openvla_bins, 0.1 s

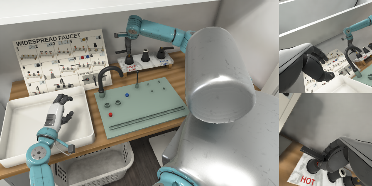R -63 -242 1077, -6 72 69, -12 -69 71, 18, tips 16 29 124, 22 62 125, 4 63 125. L -275 54 751, 15 -20 97, 7 98 20, 40, tips 15 -19 124, 21 -75 125, 4 -74 125. Base. Camera 709, 2 -73 -69

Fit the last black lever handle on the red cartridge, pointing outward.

127 131 132 128 128 128 9 128 128 128 128 128 128 128 128 128 128 128 128 128 128 128 107 128 128 128 128 128 128 128 128 128 128 128 128
